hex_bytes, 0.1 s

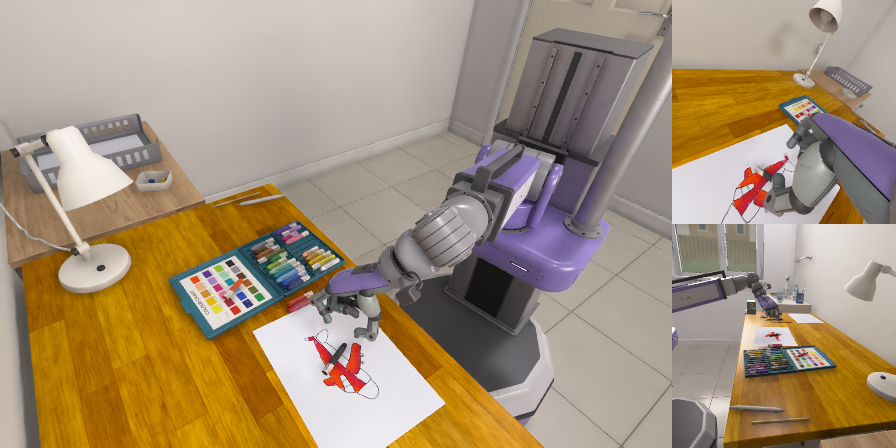R 21 529 390, -12 96 -25, -90 0 43, 20, tips 16 20 106, 17 75 105, 7 35 81, -8 31 74, -18 31 65. Camera 624, 1 62 78, 100 -2 0

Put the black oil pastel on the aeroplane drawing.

7F57F97A5800800800A207FF7D283E80182D83D800800800800800800800800800
